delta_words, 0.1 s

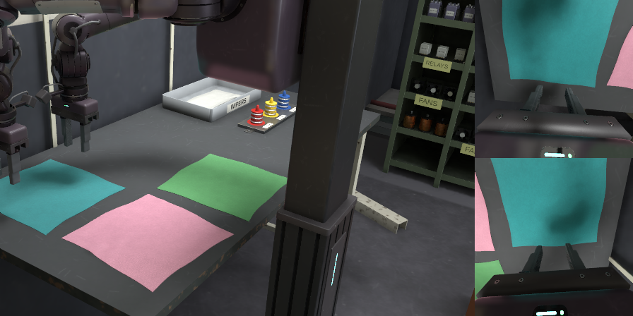R -356 577 1244, 0 100 0, -87 0 48, 46. L -460 576 1059, 0 100 0, 87 0 -49, 46. Base. Camera 671, 3 43 90, 100 -8 0

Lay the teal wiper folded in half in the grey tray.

R right 2 down 25 away 3 tipaway 0 L right 2 down 25 away 3 tipaway 0 B500500500
